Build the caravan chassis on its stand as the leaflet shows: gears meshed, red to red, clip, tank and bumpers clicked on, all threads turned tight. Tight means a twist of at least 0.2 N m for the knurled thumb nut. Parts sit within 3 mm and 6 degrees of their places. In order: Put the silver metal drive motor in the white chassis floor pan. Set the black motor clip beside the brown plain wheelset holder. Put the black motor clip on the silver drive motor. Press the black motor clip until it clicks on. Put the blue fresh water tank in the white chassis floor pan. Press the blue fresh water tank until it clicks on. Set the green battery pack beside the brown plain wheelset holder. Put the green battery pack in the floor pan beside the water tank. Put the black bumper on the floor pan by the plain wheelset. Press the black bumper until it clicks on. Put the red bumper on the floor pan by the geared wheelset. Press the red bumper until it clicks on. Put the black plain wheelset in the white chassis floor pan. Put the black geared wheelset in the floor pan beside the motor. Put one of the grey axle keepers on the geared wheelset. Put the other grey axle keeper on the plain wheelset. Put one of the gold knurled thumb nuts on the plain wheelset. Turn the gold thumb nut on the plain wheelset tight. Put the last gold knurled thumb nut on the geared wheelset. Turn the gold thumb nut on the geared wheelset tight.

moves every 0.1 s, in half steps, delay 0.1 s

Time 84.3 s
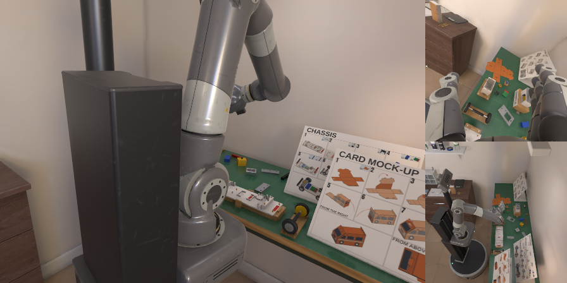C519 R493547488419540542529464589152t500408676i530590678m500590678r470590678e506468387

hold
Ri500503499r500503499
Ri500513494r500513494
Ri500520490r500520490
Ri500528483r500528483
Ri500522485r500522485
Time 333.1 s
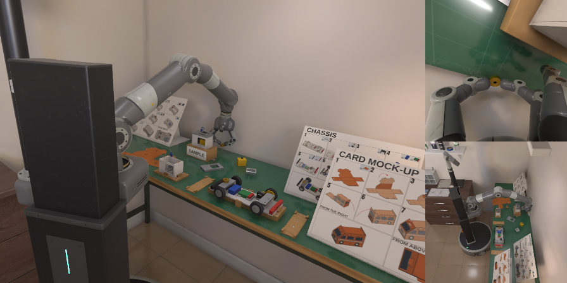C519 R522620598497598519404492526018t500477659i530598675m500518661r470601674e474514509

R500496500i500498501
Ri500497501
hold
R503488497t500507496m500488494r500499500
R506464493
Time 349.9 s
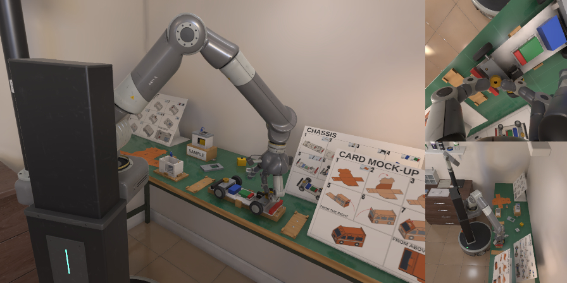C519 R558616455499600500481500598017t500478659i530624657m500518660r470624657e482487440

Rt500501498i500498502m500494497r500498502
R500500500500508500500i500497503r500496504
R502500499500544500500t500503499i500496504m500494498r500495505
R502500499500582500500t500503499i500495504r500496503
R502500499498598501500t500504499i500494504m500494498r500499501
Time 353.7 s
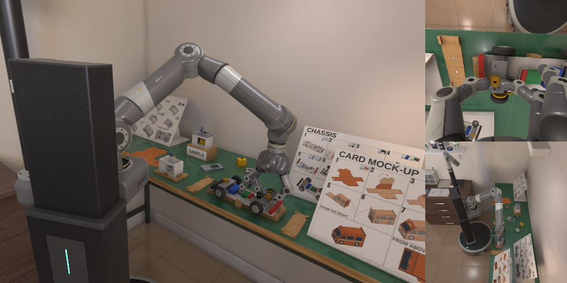C519 R558616455500600500419500559016t500478659i530594676m500517661r470594677e479506497

R500502500501416502500t500496500m500504500
R499502498501398502500t500495500m500505500
R500500500502396499500t500494500i500513493m500507500r500513493
R500498500502396499500t500498500i500517491m500505500r500520489
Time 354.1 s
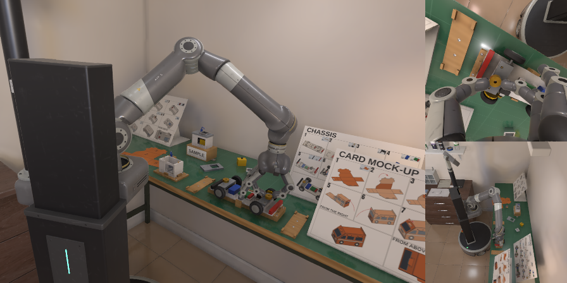C519 R558617455499600500400499499024t500474659i530595676m500521661r470596676e479499488

R499498498502396499500t500500499i500521488m500502500r500518490
R499500498502398499500t500502499i500514491r500515490
R500500500500398500500i500511492r500511491
R502498499500398500500t500501500i500509493
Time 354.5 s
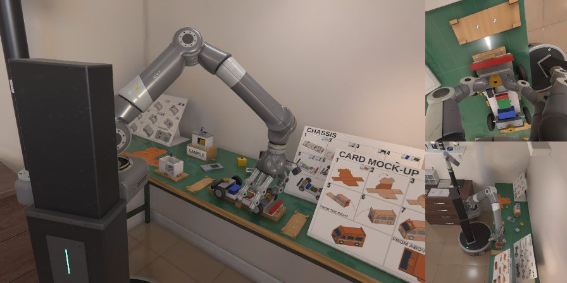C519 R558617454499600500432499427028t500473657i530617663m500525661r470618662e479494478

R502498499502398499500r500504496
R500500500503398501500r500505496
R500500500503398501500
R503500501502396499500
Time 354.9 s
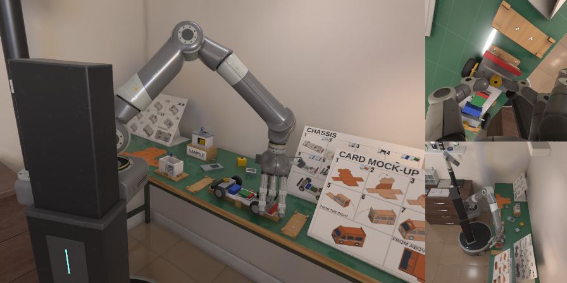C519 R558617454499600500505500400028t500473658i530625657m500524661r470622659e480490469

R502500499502398499500m500500499
R500500500500398500500
R500500500500398500500
R500498500503398501500
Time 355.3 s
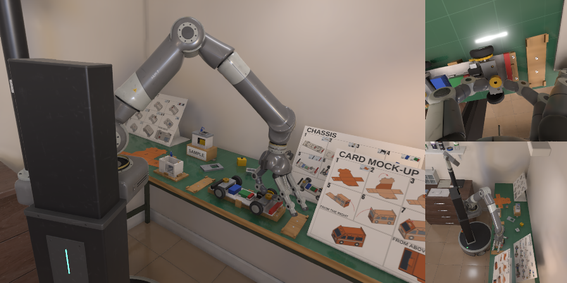C519 R559617455499600500576500435028t500473658i530625657m500524660r470625657e480488462

R500498500503396501500
R501500502502398499500
R499500503500398500500e503496463
R498500501500398500500
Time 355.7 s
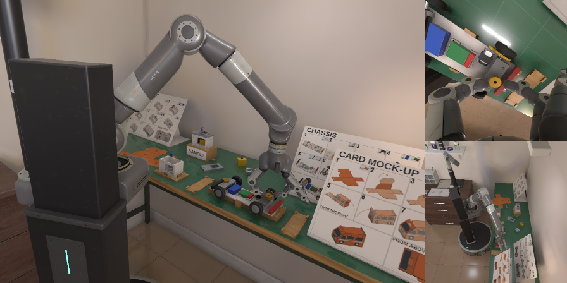C519 R559617455499600500600501509028t500473658i530625657m500524660r470625657e481487454

R500500500503398501500
R499500503503398501500
R498500501500398500500
R498498501500398500500
